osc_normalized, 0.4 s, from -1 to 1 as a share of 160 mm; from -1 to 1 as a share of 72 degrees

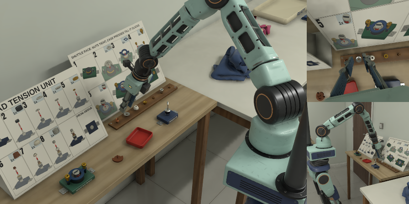R 634 -83 68, 38 0 -92, -1 -100 0, 35. Base. Camera -171 921 1035, 45 -67 -60, -83 -56 0

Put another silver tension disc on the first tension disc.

[0.003, 0.004, -0.041, 0.000, 0.000, 0.000, 0.50, 0.000, 0.000, 0.000]
